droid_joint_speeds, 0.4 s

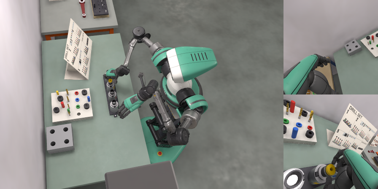R joints 68 81 -75 135 -136 95 -77, 391 -327 126, 0 -1 -100, 65 -76 0, 22, tips 16 21 107, 17 73 108, 6 44 70, -10 41 60, -22 40 54. L joints 119 37 -57 92 81 -115 50, 437 154 539, 0 0 -100, -100 0 0, 96, tips 15 12 123, 21 -106 124, 4 -106 125, -13 -107 122, -28 -104 102. Torso joints 314. Base. Camera 734 785 1834, -26 -46 -85, -92 38 8

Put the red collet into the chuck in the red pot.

[0.08, -0.04, 0.09, -0.05, 0.11, 0.08, -0.08, 0.77, 0.000, 0.000, 0.000, 0.000, 0.000, 0.000, 0.000, 0.000, 0.004, 0.000, -0.002, 0.008, 0.002, -0.002, 0.008, 0.00, 0.00, 0.00, 0.00, 0.00, 0.00, 0.00, 0.00, 0.000, 0.000, 0.000, 0.000, 0.000, 0.000, 0.000, 0.000, 0.000, 0.000, 0.000, 0.000, 0.000, 0.000, 0.000, 0.000, 0.000, 0.000, 0.000]
